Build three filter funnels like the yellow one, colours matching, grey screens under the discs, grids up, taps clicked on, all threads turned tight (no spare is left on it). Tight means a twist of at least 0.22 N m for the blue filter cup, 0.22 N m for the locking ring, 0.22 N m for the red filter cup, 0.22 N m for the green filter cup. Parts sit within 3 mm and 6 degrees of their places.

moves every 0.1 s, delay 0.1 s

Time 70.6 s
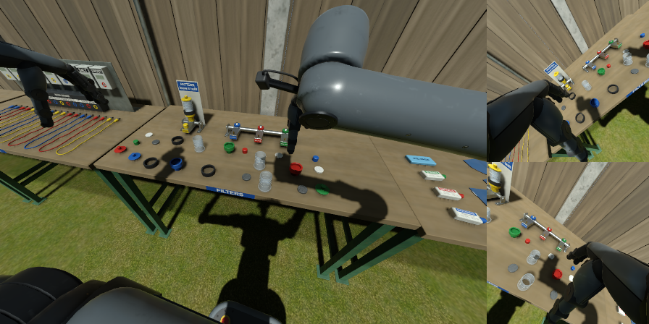C543 R533562337500600499529501596096t517487622i529606624m506607625r482607621e605534272 L404544336499600500471500404096t517513622i529394623m506393625r482393621e375558254

hold
R500499500 L500499500
R500495500e500495500 L500495500e500495500
R500490500e500490500 L500490500e500490500
R501486500e500486500 L500486499e500486499
R501482499e500483500 L501482499e500483500
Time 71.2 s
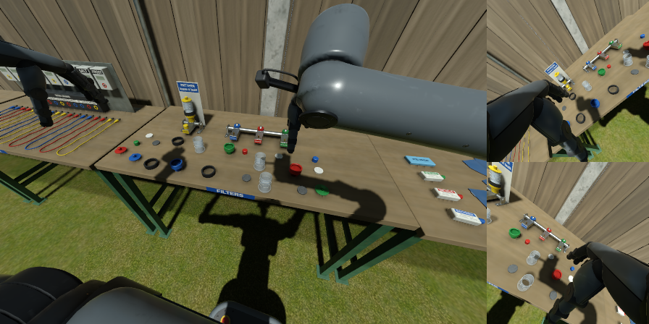C543 R533562337500600499529501596096t517487622i529606624m506607625r482607621e605534272 L404544336499600500471500404096t517513622i529394623m506393625r482393621e375558254

R500478500e500479500 L501478500e500479501
R500474500e499477500 L500474500e500476502
R500477500e500479500 L500477500e500478501
R500478499e500479500 L500479500e500479500
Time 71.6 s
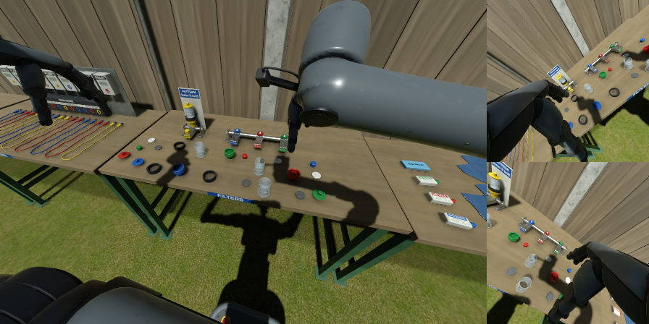C543 R533561337500600499529501596096t517487622i529606624m506607625r482607621e605533272 L404543336499600500471500404096t517513622i529394623m506393625r482393621e375557254

R500479500e500479500 L500479500e500479500
R500479500e500479500 L500479500e500480500
R500479500e500479500 L500479500e500479500
R500480500e500479500 L500479500e500480499
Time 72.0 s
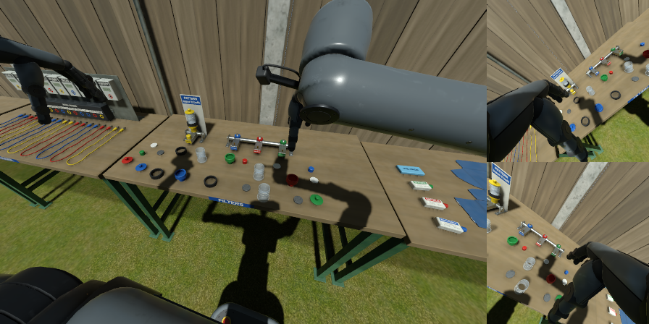C543 R533560337500600499529501596096t517487622i529606624m506607625r482607621e605533272 L404542336499600500471500404096t517513622i529394623m506393625r482393621e375557254

R500480500e500479500 L500479499e500480500
R500478499e500479500 L500478499e500479500
R500478499e500479500 L500479500e500479500
R500480500e500480500 L500480500e500480499
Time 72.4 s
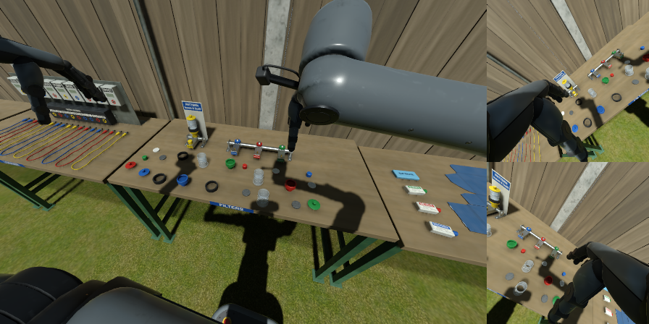C543 R533560337500600499529501596096t517487622i529606624m506607625r482607621e605533272 L404542336499600500471500404096t517513622i529394623m506393625r482393621e375557254

R500482500e500481500 L500481500e500481499
R500481500e500481500 L500481500e500481500
R500480500e500480500 L500480500e500480501
R501480500e500480500 L500480500e500480500
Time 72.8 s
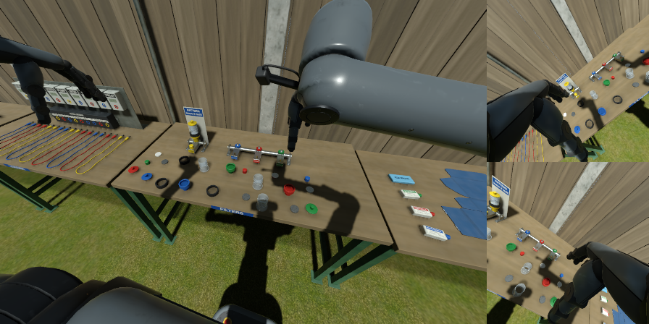C543 R533561337500600499529501596096t517487622i529606624m506607625r482607621e605533272 L404542336499600500471500404096t517513622i529394623m506393625r482393621e375557254

R500480500e500480500 L500480500e500480500
R500481500e500481500 L500481500e500481499
R500481500e500481500 L500481499e500481500
R500481500e500481500 L500481499e500481500
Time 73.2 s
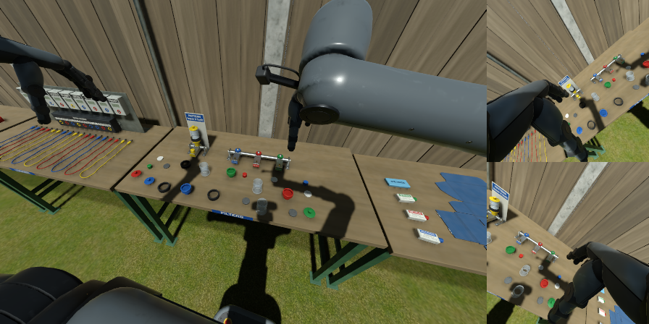C543 R533560337500600499529501596096t517487622i529606624m506607625r482607621e604533272 L404542336499600500471500404096t517513622i529394623m506393625r482393621e375557254

R500481499e500481500 L500481500e500481500
R500481499e500481500 L500481500e500481500
R501480500e500481500 L501480500e500481500
R501480500e500480500 L501480500e500481500
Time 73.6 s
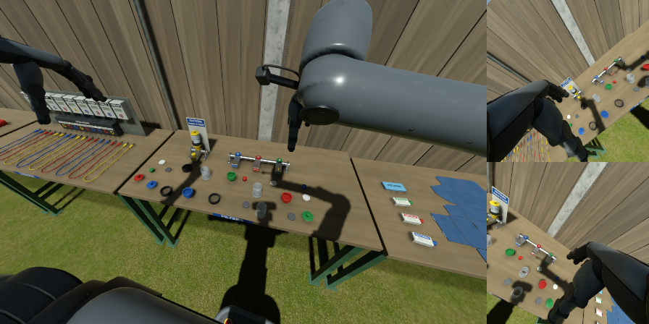C543 R533561337500600499529501596096t517487622i529606624m506607625r482607621e605533272 L404542336499600500471500404096t517513622i529394623m506393625r482393621e375557254

R500481500e500480500 L500481500e500480499
R500484500e501481500 L500484500e500482498
R500488500e501485500 L500488499e500486497
R500493500e501491500 L500493500e500492498
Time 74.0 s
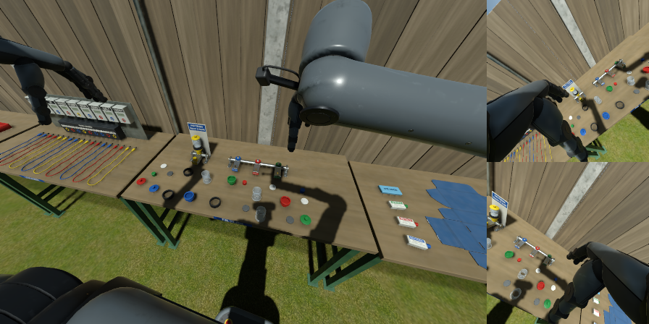C543 R533561337500600499529501596096t517487622i529606624m506607625r482607621e605534272 L404543336499600500471500404096t517513622i529394623m506393625r482393621e375558254

hold
hold
hold
L501499500
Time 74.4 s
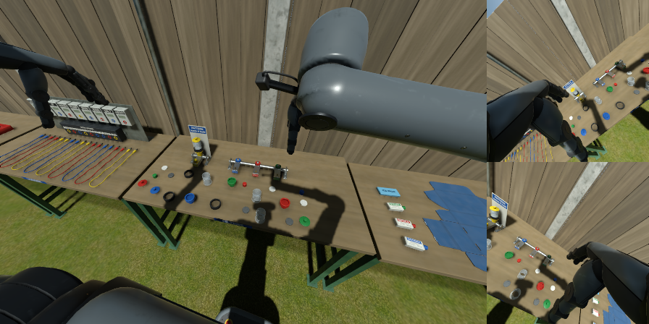C543 R533563337500600499529501596096t517487622i529606623m506607625r482607621e605534272 L404545336499600500471500404096t517513622i529394623m506393625r482393621e375559254

L504502502500503500500
L510507505499506501500
L516511509499509502500
L522516513499512502500
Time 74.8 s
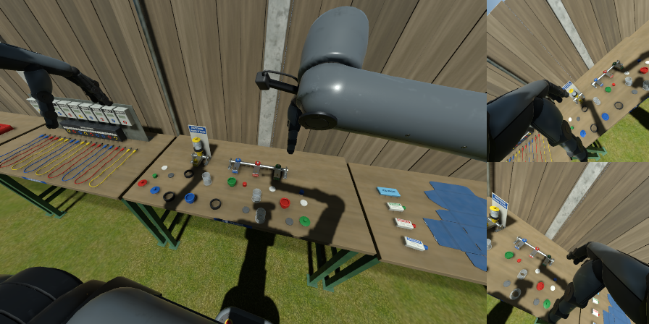C543 R533562337500600499529501596096t517487622i529606624m506607625r482607621e605534272 L406546338499600499467499406096t517513622i529394623m506393625r482393621e376558254

L527522515498516502500e501498511
L531527515498519502500e501498514
L535531515498521501500e502496512
L539536513498522500500e503493514
